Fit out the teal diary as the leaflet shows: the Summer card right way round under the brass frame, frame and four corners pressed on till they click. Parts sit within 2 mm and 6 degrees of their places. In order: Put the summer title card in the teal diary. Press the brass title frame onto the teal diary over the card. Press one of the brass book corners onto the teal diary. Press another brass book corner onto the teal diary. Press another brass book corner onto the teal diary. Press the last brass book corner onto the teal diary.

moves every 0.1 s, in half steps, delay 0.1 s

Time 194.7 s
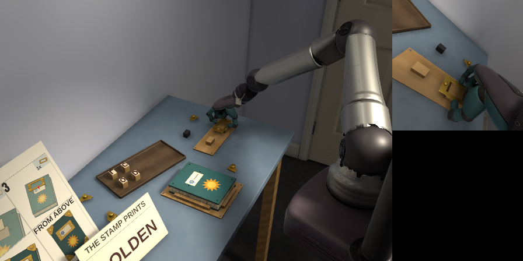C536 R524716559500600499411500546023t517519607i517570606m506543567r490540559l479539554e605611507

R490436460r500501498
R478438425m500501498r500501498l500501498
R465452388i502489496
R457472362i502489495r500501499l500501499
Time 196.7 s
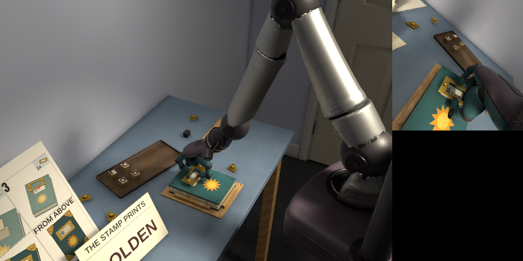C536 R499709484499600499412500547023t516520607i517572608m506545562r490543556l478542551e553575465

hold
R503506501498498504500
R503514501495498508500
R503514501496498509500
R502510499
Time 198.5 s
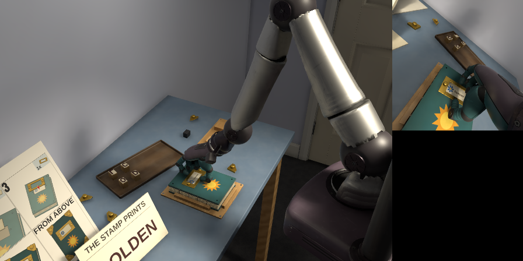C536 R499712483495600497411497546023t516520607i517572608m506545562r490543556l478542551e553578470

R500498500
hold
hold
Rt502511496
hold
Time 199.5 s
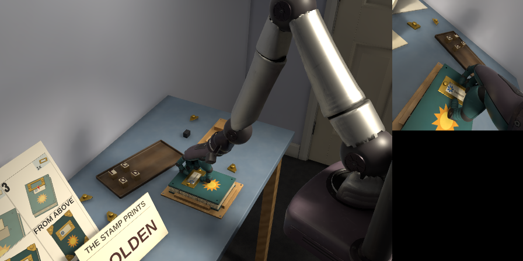C536 R499713483495600497411497546023t517520607i517572608m506545563r490543556l478542551e553578471

R503524501t502522492i504479490
R503524501
R502516499
R502508499
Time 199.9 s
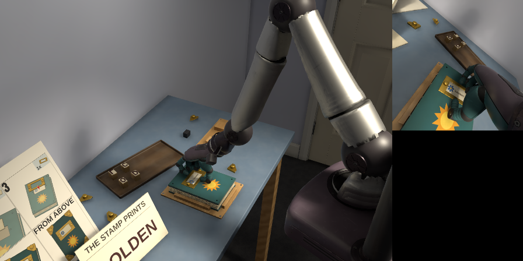C536 R499713484495600498411496546024t517520606i517572607m506545563r490543556l478542551e552579471

R502502499
R502496499
R502492499
R502490499
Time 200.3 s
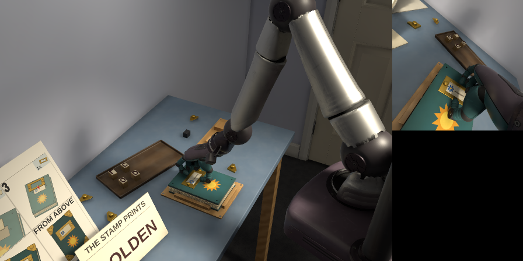C536 R499713484495600497411497546023t517520607i517572608m506545563r490543556l478542551e553578471

hold
hold
R502494499500500500500
hold
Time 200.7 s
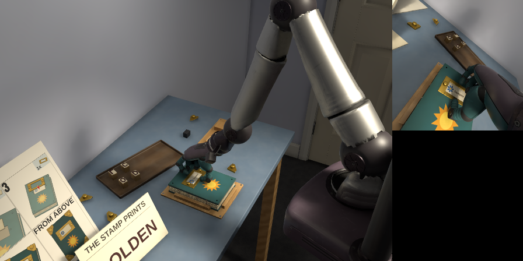C536 R499712483495600497411497546023t517520608i517572608m506545563r490543556l478542551e553578470

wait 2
R502500499t501518493i503484493
R502502499t500506498i501494498
R502504499t500499500i500501500
R502498499t499496500i499503500
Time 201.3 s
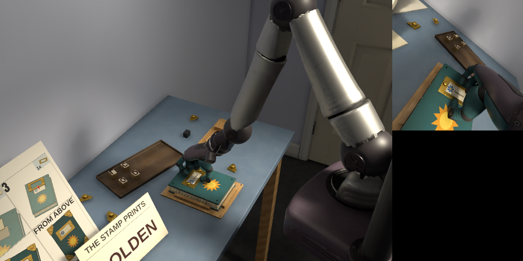C536 R499713484496600497411497546023t517520608i517572608m506545563r490543556l478542551e553578470

R499474498t499495500i499505500
R489452497t499497500m500499502r500499502l500499501
R454442493t500500499m500499505l500499504
R417446487502500499500i500501499m500500506r500498506l500499503
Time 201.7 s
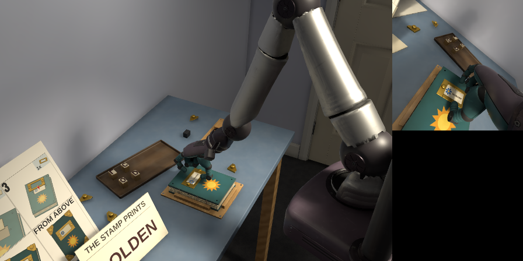C536 R498709483495600497411497546030t516516608i516576608m506545564r490542557l478541551e555576469

R379462481m500500506r500499504l501499505
R357478476501502497500m500500505
R346488473501502497500m500499505r500500502l500500503
R341494472r500500502l500500502
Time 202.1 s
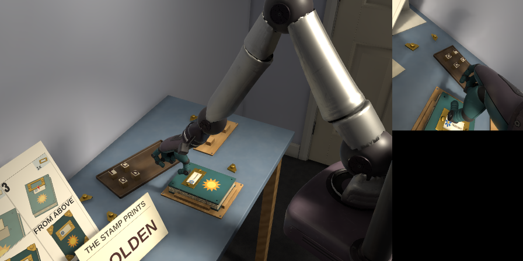C536 R482703481496600497411498546029t516517607i516577607m506544571r490541562l478540556e548574459

R339494473503500498500
R339496473r500500502
R339496473503500498500r500500502l501500501
R341496472r500500502
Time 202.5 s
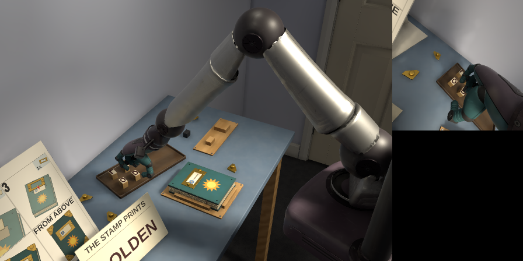C536 R454703477499600498412500547028t516517607i516577607m506544574r490540564l478540558e533582445

R346498473504502500500
R356504474l500499501
R379518477
R403534481502500499500
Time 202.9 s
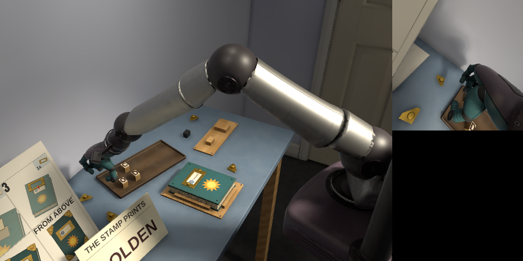C536 R429703473500600499412500547028t516517607i516577607m506544574r490540566l479539559e520595434

R437548489
R466550495
R488538496
R497520499
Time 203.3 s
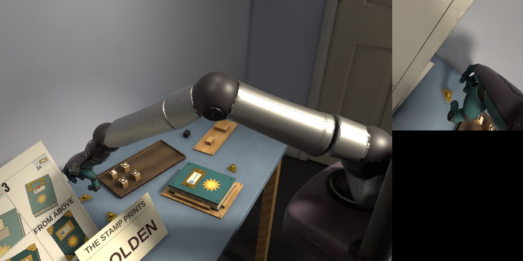C536 R419711471501600500412501547028t516517607i516577607m506544574r490540566l478539560e513609431

hold
hold
hold
hold
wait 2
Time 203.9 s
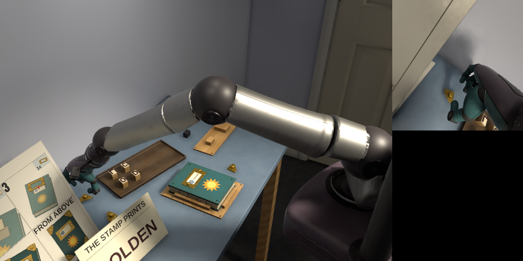C536 R418712471500600500412500547028t516517607i516577607m506544574r490540566l478539560e512611431

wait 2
R505516501t501512499i501488500
R505534501t500507499i501494499m500500499r500500499l501500499
R505546501t500503500i500497500m500500501r500500501l501500500
R504542502t500504500i500498500m500500501
R503528501t501507498i502488496m500500498r500500499l500501499
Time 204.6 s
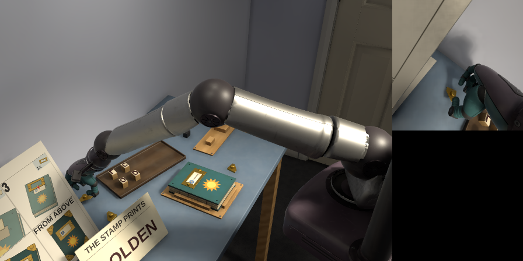C536 R419717471500600500412500547018t516524606i517570607m506544574r490540565l479539559e511614431

Rt500499500i500496500m500500499r501500500l500501500
Rt501501500i500498501m500500501r501500500
Rt500503499i500497500m500500501r500500499l500499500
Rt502515494i503486493m500500497r499500497l500500498
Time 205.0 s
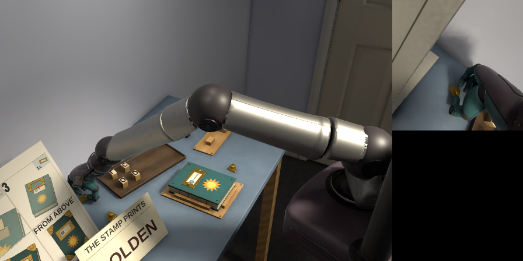C536 R419720471500600500412500547013t517526606i518565607m506543573r491540566l479540559e510616432

Rt500502499i500498499m500500499r499500500l500499500
Rt500502502i500498503m500500501l500500501
Rt500498502i499502503
Rt500501500i500498500m500500499r500500499l500500499
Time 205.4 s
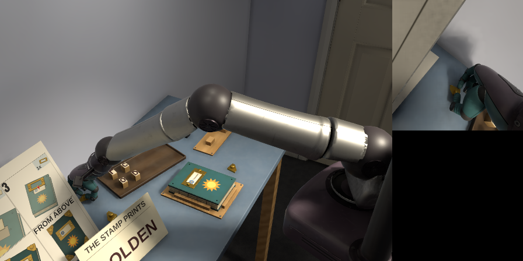C536 R419720471500600500412500547004t518532605i519559606m506543573r490540565l479539559e510616432

Rt501505498i501495497m500500497r500500497l501500497
R503494501i501494498
R503476501t500504499i500496499m500500497r500500497l501501497
R505454501i501495499m500500497r500500497
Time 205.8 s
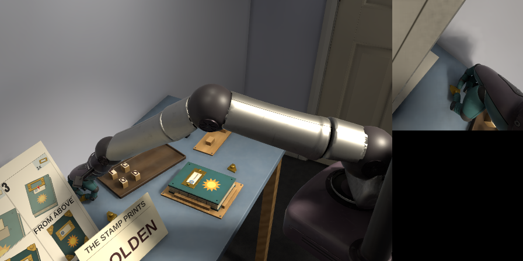C536 R419720471500600500412500547002t518534605i519558607m506543571r490540563l479539557e510616432

R517422506t500505498i501495498m500500497l501501498
R538402512498502501500m500500497r500501497l500500498
R576408529497504499500i501494497m500500497l500500498
R616430545493506497500
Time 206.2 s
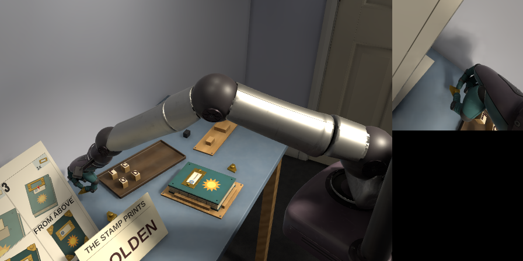C536 R420711472500600500412500548002t518534606i519558608m506543568r490540560l479540555e513608432

R643458556492508495500t500506498m500500497r500501497l500501498
R660478560491510496500t500506497
R665492562491510496500i501493496m500501498l500501498
R668496562491510496500r500501499
